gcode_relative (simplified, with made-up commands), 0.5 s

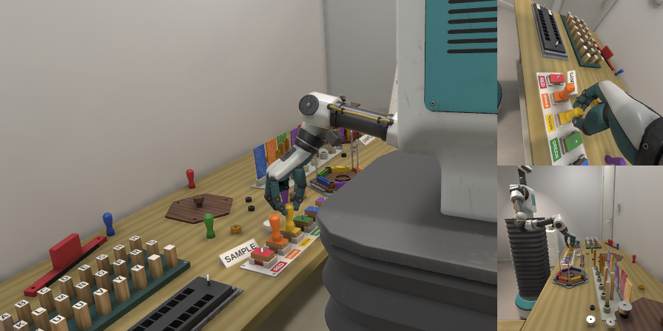R 461 -347 86, -1 0 -100, 69 73 0, 14, tips 14 31 124, 24 59 126, 6 61 125, -9 40 61, -21 40 55. Base. Camera -100 547 546, 56 -76 -32, -82 -56 -10

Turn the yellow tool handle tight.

G91 G1 X-0.4 Y0.0 Z-0.9 A-0.4 B-0.2 C-42.3 S0.6
M100 (ring) -0.9 0.0 -2.6
M100 (little) -0.8 0.6 -2.7
